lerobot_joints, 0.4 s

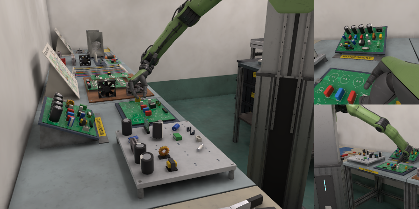R joints -41 54 41 50 112, 159 -597 26, 39 51 -76, 74 -67 -7, 8, tips 15 31 124, 16 63 125, 6 43 71, -10 40 66. Torso joints 835. Base. Camera 1201 89 414, -82 -47 -33, -49 87 -2
{"j1.pos": -40.7, "j2.pos": 54.2, "j3.pos": 40.9, "j4.pos": 49.6, "j5.pos": 111.5, "grip.pos": 8, "thumb_x.pos": 15.0, "thumb_y.pos": 30.7, "thumb_z.pos": 124.3, "index_x.pos": 15.7, "index_y.pos": 63.2, "index_z.pos": 125.3, "middle_x.pos": 6.1, "middle_y.pos": 43.5, "middle_z.pos": 70.7, "ring_x.pos": -9.9, "ring_y.pos": 40.3, "ring_z.pos": 65.5, "t1.pos": 835.0, "forward.pos": 0.0, "left.pos": 0.0, "turn_left.pos": 0.0}

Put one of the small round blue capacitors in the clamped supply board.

{"j1.pos": -40.8, "j2.pos": 54.2, "j3.pos": 40.9, "j4.pos": 49.6, "j5.pos": 111.6, "grip.pos": 8, "thumb_x.pos": 14.6, "thumb_y.pos": 30.7, "thumb_z.pos": 124.3, "index_x.pos": 15.6, "index_y.pos": 62.5, "index_z.pos": 125.2, "middle_x.pos": 6.3, "middle_y.pos": 43.4, "middle_z.pos": 74.4, "ring_x.pos": -9.9, "ring_y.pos": 40.0, "ring_z.pos": 64.9, "t1.pos": 838.7, "forward.pos": 0.0, "left.pos": 0.0, "turn_left.pos": 0.0}
